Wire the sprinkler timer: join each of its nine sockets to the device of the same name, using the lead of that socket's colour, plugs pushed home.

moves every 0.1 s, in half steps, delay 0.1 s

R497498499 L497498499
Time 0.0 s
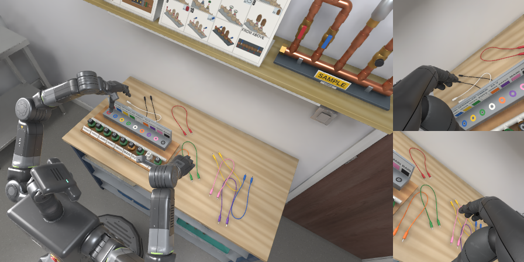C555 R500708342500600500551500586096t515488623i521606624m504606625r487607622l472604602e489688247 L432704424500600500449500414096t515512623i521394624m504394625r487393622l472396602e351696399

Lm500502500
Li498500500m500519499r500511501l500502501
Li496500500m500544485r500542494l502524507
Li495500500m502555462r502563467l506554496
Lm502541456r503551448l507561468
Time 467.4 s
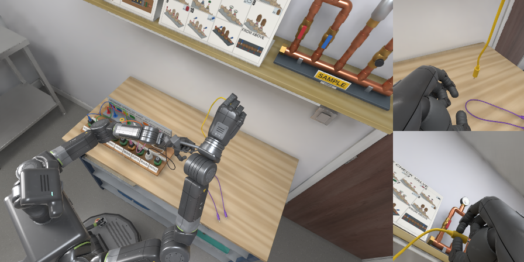C555 R540624363551518584510402515001t518535606i519556608m506545563r490543556l478542551e502703276 L514736375549573453431500427013t518473606i518433608m506457574r490460566l479461560e409739406

hold
hold
hold
R505498503 L509500503
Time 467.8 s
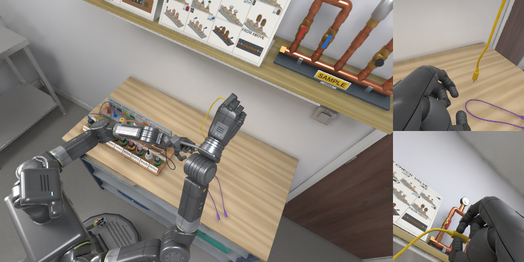C555 R540624363551518584510402515001t518535606i519556608m506545563r490543556l478542551e502703276 L514736375549573453431500427013t518473606i518433608m506457574r490460566l479461560e409739406

R515498506 L521504508
R520498508 L539508510501500497500
R520498508 L549510515
R518496509 L556510515503500497500
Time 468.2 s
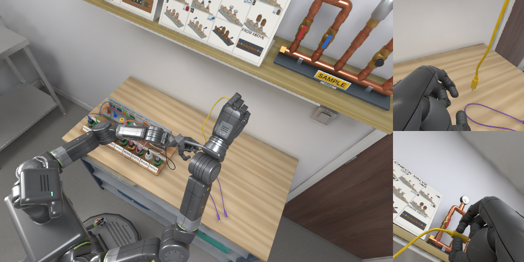C555 R543624365551518584510402515001t518535606i519556608m506545563r490543556l478542551e501702277 L521737376550573453431500427013t518473606i518433608m506457574r490460566l479461560e411739404

R518496509t501507496i502492494 L554510516
R516496510t500504498i501495496 L542508513
R517496507 L529506511501498497500
L515500506
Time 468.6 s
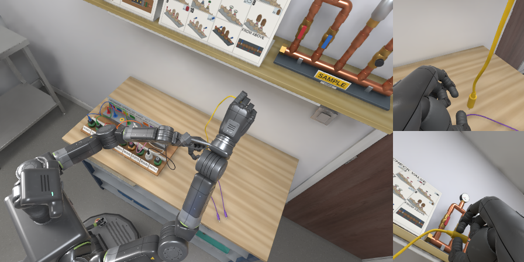C555 R548624366550518584510402515001t518534606i519556608m506545563r490543556l478542551e500701279 L531740379550573454431502427013t518473606i518433608m506457574r490460566l479461560e417738397

R499498503
L496496501499500498500
hold
L496498501
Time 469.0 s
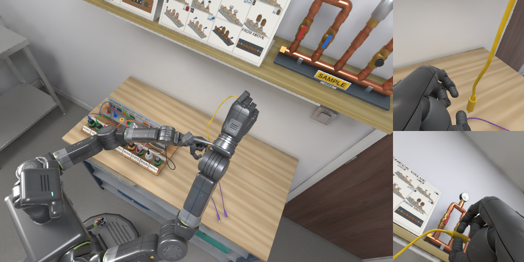C555 R549624367551518584509402515001t517535606i519556608m506545563r490543556l478542551e499700280 L533740380551573455432503427013t518473606i518433608m506457574r490460566l479461560e419737396

hold
hold
hold
hold
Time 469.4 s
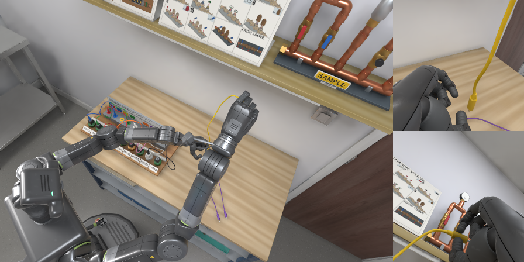C555 R549624367551518584510402515001t517535606i519556608m506545563r490543556l478542551e499700280 L533740380551573454432503427013t518473606i518433608m506457574r490460566l479461560e418738396

L499494496499500504500
L500490494497500509500e513470487
L505488490494500515500e518460477
L507488489494502515500e522460470
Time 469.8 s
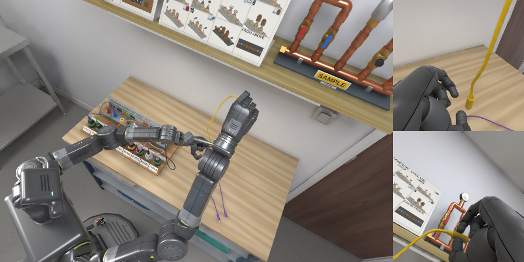C555 R549624367551518584510402515001t517535606i519556608m506545563r490543556l478542551e499700280 L533739379548574453432498427013t518473606i518433608m506457574r490460566l479461560e420735395

L510490484495502510500e520468470
L510492486e517478475
L509498489e511484484
L506496492e507484489
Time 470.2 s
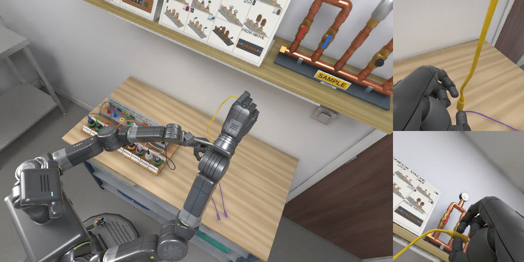C555 R549624367551518584510402515001t517535606i519556608m506545563r490543556l478542551e499700280 L536738376543576451431492428013t518473606i518433608m506457574r490460566l479461560e423729390

hold
L497496499
hold
hold
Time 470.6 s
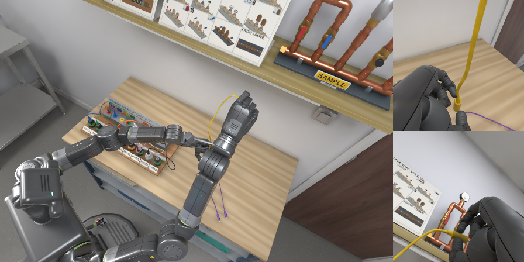C555 R549624367551518584510402515001t517535606i519556608m506545563r490543556l478542551e499700280 L537738375543576451431492428013t518473606i518433608m506457574r490460566l479461560e424727389

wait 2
L498496501502500499500t500496500i500504500
L499494503504500499500t500495500i500505500
L499494503i500505500e499488498
Li500505500e498484501
Li501505500
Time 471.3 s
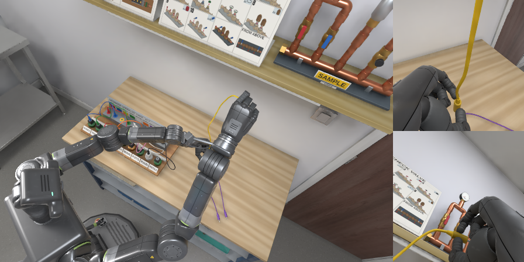C555 R549624367551518584510402515001t517535606i519556608m506545563r490543556l478542551e499700280 L537738375543576452431494428006t518469607i518438608m506457574r490460566l479461560e424726389

L496496501t500498500i501505500
Lt500497500i501505500
Lt500500499i500501499
Lt501497498i501505497m500500499r500500499l500500499
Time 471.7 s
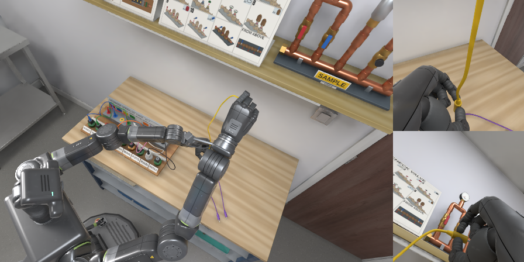C555 R549624367551518584510402515001t517535606i519556608m506545563r490543556l478542551e499700280 L537738376543576452431494428002t518467607i519443609m506457574r490460566l479461560e423724389

Lt501492495i501509494m500500497r500500497l500500497
Lt501488494i502511493l501500497
Lm500500497r500500497
L494498502t501488495i503512494m500500497r500500497l501499497
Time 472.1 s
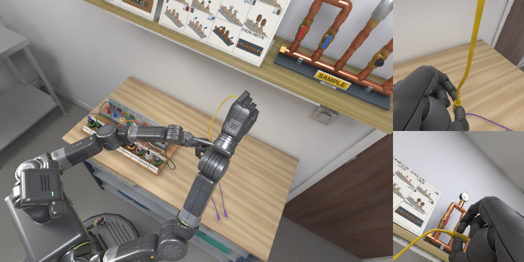C555 R549624367551518584510402515001t517535606i519556608m506545563r490543556l478542551e499700280 L537738376543576452431494428001t518466605i519444608m506456572r490460564l479461557e423724389

Lt501493497i502508496m500500497
Lt500496499i501506498m500500497r500500497l500500498
Lm500500497r500500497l500500498
Lm500500497l500500498
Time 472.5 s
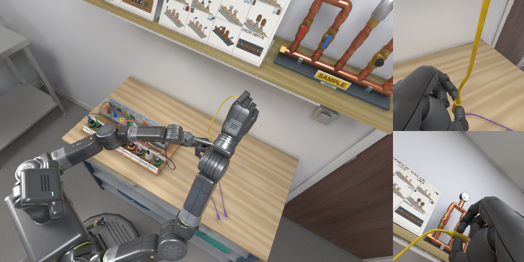C555 R549624367551518584510402515001t517535606i519556608m506545563r490543556l478542551e499700280 L537738376543576452431494428000t518465606i519444608m506456568r490460561l479460555e423724389

Li501506496m500500497r500499497l500499498
hold
Lt501497499i501503498r500500499
Lt500499500i500501500m500500501r500501501l500501501
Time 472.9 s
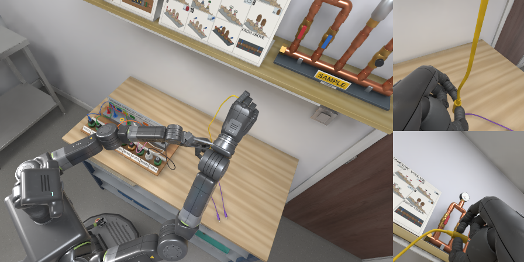C555 R549624367551518584510402515001t517535606i519556608m506545563r490543556l478542551e499700280 L537738376543576452431494428001t517466606i518444608m507456565r490459557l479460552e423724389

Lt500501500i500499500m500500502
Lt500502500i500499500r500500501
Lt500503500i500498500
Lt500503500i500498500
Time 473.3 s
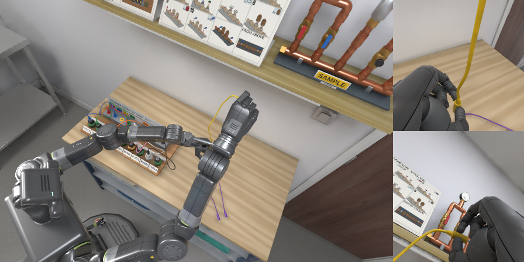C555 R549624367551518584510402515001t517535606i519556608m506545563r490543556l478542551e499700280 L537738376543576452431494428003t518467606i518442609m507456566r490460558l478460553e423724389

Lt500507500i499491499m500500503r500500502l501500502
Lt500505500m500500505l501501502
Lt500502500i499494499m500500506r500499504l501501503
Lr500500504l500500502
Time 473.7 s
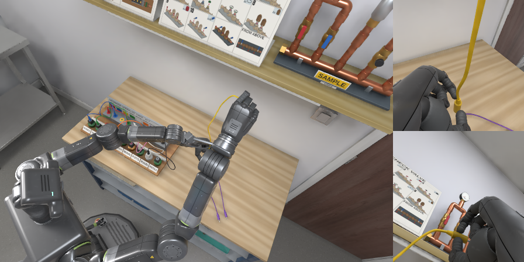C555 R549624367551518584510402515001t517535606i519556608m506545563r490543556l478542551e499700280 L537738376543576452431494428013t518473606i518435608m507457569r491460560l479461555e423724389

Lm500500503r500500504l500500502
Ll500500502
Lr499500502
Ll500500502
hold
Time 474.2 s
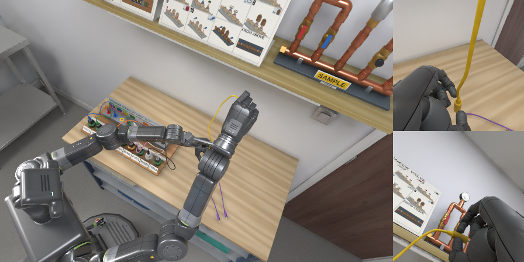C555 R549624367551518584510402515001t517535606i519556608m506545563r490543556l478542551e499700280 L537738376543576452431494428013t518473606i517433608m507457574r490460565l479461558e423724389

Lt500498500i500502500
L497496499t500495500i501505500
hold
Li501505500e499490498
L497498499i500505500
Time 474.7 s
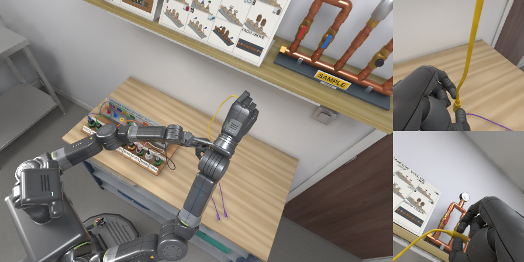C555 R549624367551518584510402515001t517535606i519556608m506545563r490543556l478542551e499700280 L537738376543576452431494428007t518469606i518437608m507457574r490460566l478461559e423724389

Lt500499500i500505500
L497496499499500498500t500498500i500505500
Lt500497500i501505500
L496498501t500500499i500501500
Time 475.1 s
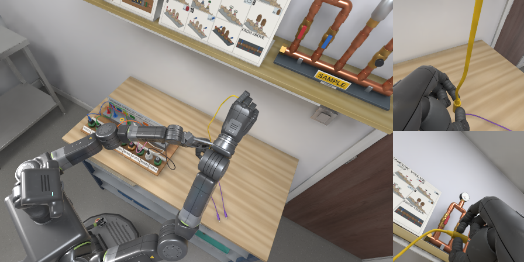C555 R549624367551518584510402515001t517535606i519556608m506545563r490543556l478542551e499700280 L537738376544576452431494428002t518467607i518442608m507457574r490460566l478461559e423723389

Lt501497497i501504497m500500499r500500499
Lt501492495i502508494m500500497r500500497l501499498
Lt501488494i502511493
Lm500500497r500500497l501499497
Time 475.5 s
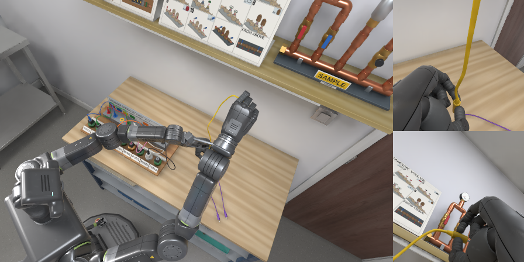C555 R549624367551518584510402515001t517535606i519556608m506545563r490543556l478542551e499700280 L537738376544576452431494428000t518465605i519444607m507456572r490460564l479461558e423723389

Lt501489495i502511494m500500497r500500497
Lt501489496m500500497l500500498
R496498499 L496496499m500500497r500500497l500500498
R493506498499498503500 L491488503503502497500m500500497l500500498e496492506
R491520497496496508500 L485476507504502494500m500500497r500499497l500499498e486486515
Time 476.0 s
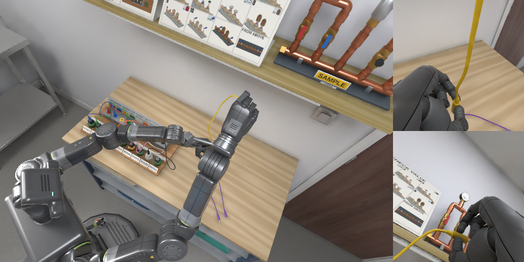C555 R549624367551518584510402515001t517535606i519556608m506545563r490543556l478542551e499700280 L537738376544576452431494428000t518465605i519444607m507456568r490460561l479460555e423723389

R484538495494494515500 L476458516509506489500e478486528
R479558494492492521500 L468444523512508485500i502512493m500500497r500499498l500499498e468486538
R476574491490492528500t500505498i501494497 L461424530515510480500e460482545
R473588490488490533500t500506497i501493496e522544459 L456416531518512479500e456480544
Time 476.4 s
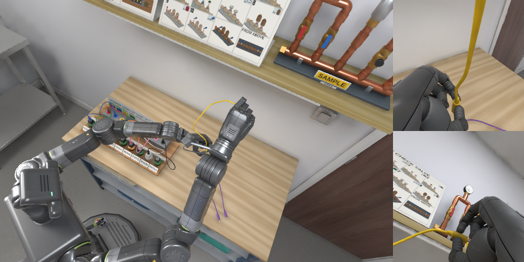C555 R547632366545525586518403519001t517535606i519556608m506545563r490543556l478542551e502705276 L534730379548576455429503430000t518464605i520444608m507456565r490459558l478459553e418720395

R473594488487490536500t501508496i502492495 L452410533520512477500t502491496i499510494m500499499r500499499l500499499e453482543
R470592487487492536500t501509495i502491494 L450406533522512476500t502495498i497506496e452480539
R471592489487494536500t501510495i502489494 L452412533522510476500t502497499i497505497m500499499r500499499e452482535
R472594490487494536500t501511494i502488493 L452412535522508476500t503496499r500499499
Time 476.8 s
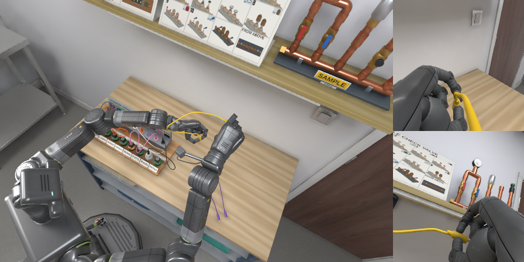C555 R542652363532542585540413528001t518535606i519556608m506545563r490543556l478542551e506714267 L525712386556573461425524438000t517465605i521445607m507456563r490458557l478458551e408716405

R470592493487494536500 L452408535522508476500i501505497
R468594494487496536500 L452412535522508476500
R463588502488498533500 L454410532522506476500
R457584510487500532500 L457410529522506476500
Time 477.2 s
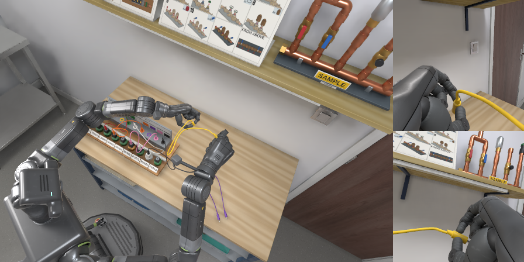C555 R535672362516555582560428536001t518535606i519556608m506545563r490543556l478542551e508723261 L516694393566568469428546448001t519466606i519444608m507455562r490457556l478458551e399712410

R450582521487500532500 L463408521523504475500t500494497i501506497
R444582527487502530500 L468408513525504473500e482478504
R439580533489502529500 L477408501525502473500e489474497
R440580535489502529500t500508496i502492495e501518521 L484410495527500472500t500493497i501507496e496474493
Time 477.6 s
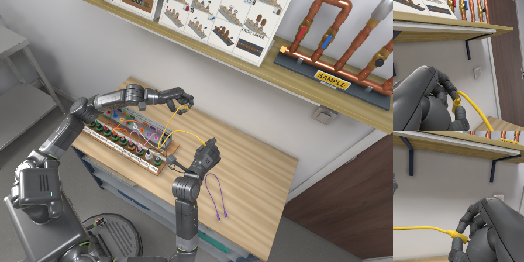C555 R525690365503564577574447541001t518535606i519556608m506545563r490543556l478542551e509728261 L510675398577560477437566460001t518466606i519444608m507455562r490457556l478458551e394709413

R440580535488504527500t500504498i501495497 L490410489527500472500t501493497
R439580533488504527500 L491406484527498472500t501492496i502508495
R439578533488506527500 L491410484525496473500t501490495i502509494
R439580533488506527500 L489408485527496472500i502510494
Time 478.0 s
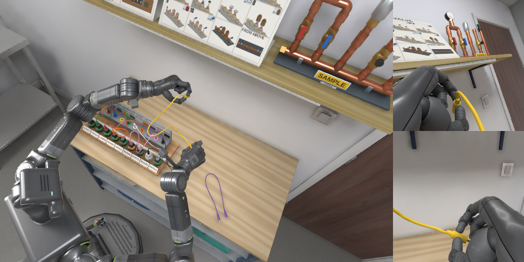C555 R513708372492569572584466542001t518535606i519556608m506545563r490543556l478542551e509733266 L508656397587547488451583474001t518466606i519444607m507455562r490457556l478458551e394703410

R439580533487506525500 L491410486527494472500t501489495i502511494
R441578532487508525500e492522540 L491410486525494473500e511470475
R445570531489508523500e492518539 L491418486521494474500t501488495i502512494e511470475
R452560526490506520500 L490428489520492477500
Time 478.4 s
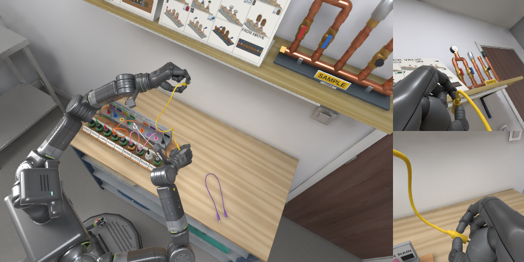C555 R501725379482572567591487539001t518535606i519556608m506545563r490543556l478542551e508738274 L507637394595531498469595489000t518465606i519445607m507455562r490457556l478458551e396697406

R464542518492504515500 L493448492513494483500
R477528512495504510500 L496464493509496489500
R489514504 L497480497504498494500t503492496i499508494
R494504500 L497492497t503496498i498505496
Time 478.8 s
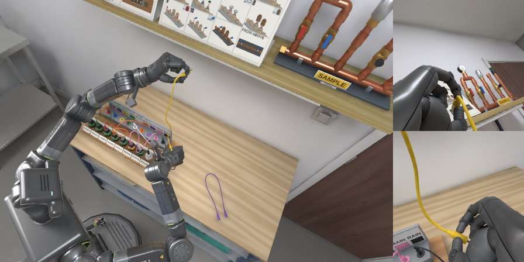C555 R493735383476573564593499536001t518535606i519556608m506545563r490543556l478542551e506741280 L506625393598518505482598499000t516464606i522445608m507455562r490457556l478458551e398693402

hold
Li498505497
Lt502495498
hold
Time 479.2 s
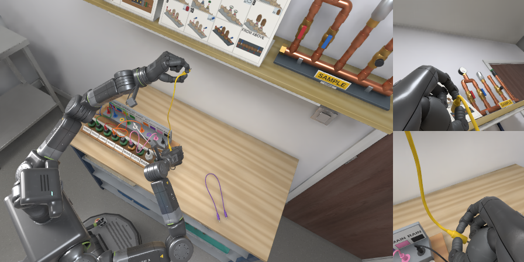C555 R492736383476573564593500536001t518534606i519556608m506545563r490543556l478542551e506741280 L506624393598517505483598499001t518465606i519445607m507455562r490457556l478458551e398693402

hold
R500496500
hold
R499498498
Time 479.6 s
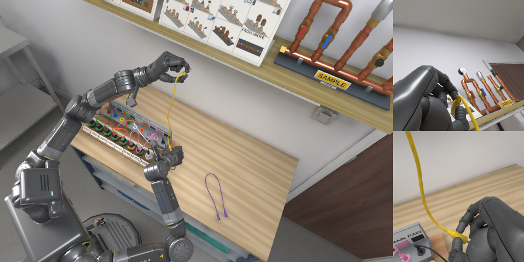C555 R493736383476573564593500536001t518534606i519556608m506545563r490543556l478542551e506741280 L506625393598517505483598499001t519466606i519445607m507455562r490457556l478458551e398693402

hold
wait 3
Rt500503499i501496498
Rt500501500i500499500
Rt500499500i500501500
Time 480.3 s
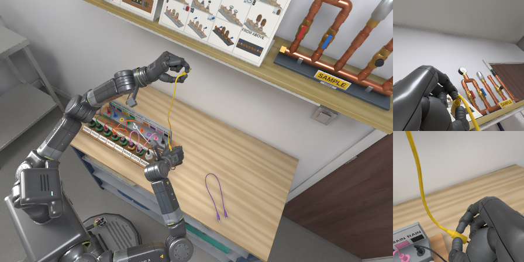C555 R493736383476573564593500536001t518534606i519556608m506545563r490543556l478542551e506741280 L506625393598517505483598499001t519466606i519445607m507455562r490457556l478458551e398693402

Rt500498500i500502500
Rt500497500i500503500
Rt500493501i499509499m500499505r500498504l500498504
Rt500494500i499509499m500498507r500499503l500499503
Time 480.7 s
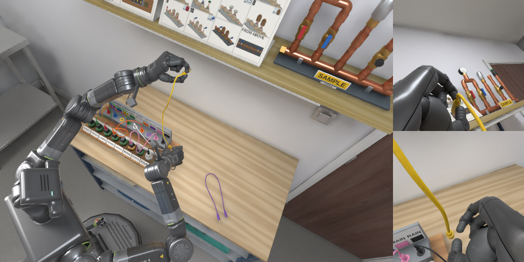C555 R493736383476573564593500536005t518532606i519559608m506545563r490543556l478542551e506741280 L506625393598518505483598499001t519466606i519445607m507455562r490457556l478458551e398693402

Rt500497500i499506500m500498507r500498507l501498506
Rm500500506r500499504l501500503
Rm500500505r500500504l500500503
R499498498r500500502l500500502
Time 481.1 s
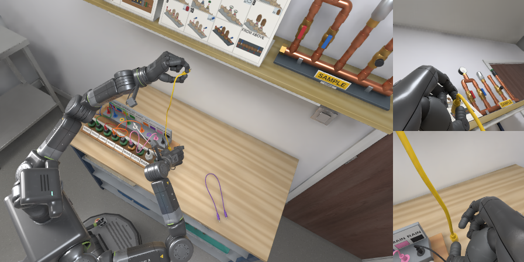C555 R493736383476573564593500536012t518527607i518566608m506543572r490541562l478540556e506741280 L506625393598518505483598499001t519466606i519445607m507455562r490457556l478458551e398693402

R501498491r500500502
R503498484r500500502
R506496479r500500502l501500501
R507496477r500499501
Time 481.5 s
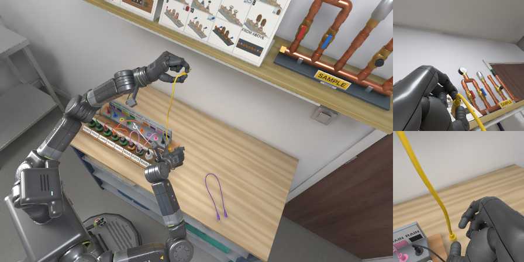C555 R493736381476573564593500536012t518527607i518566608m506543574r490541565l478540558e506742279 L506625393598518505483598499001t519466606i519445607m507455562r490457556l478458551e398693402

R506498475r500499501
R506500475l500500501
R506498479
R504498486
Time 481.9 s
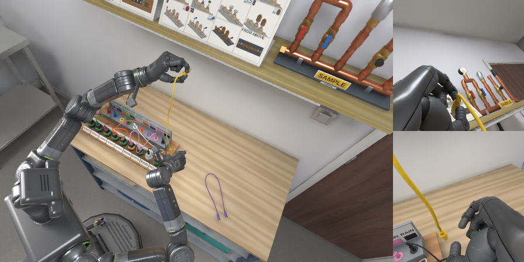C555 R495736376476573564593500536012t518527607i518566608m506543574r490540566l479539559e507742274 L506625393598518505482598499001t519466606i519445607m507455562r490457556l478458551e398693402

hold
hold
hold
hold
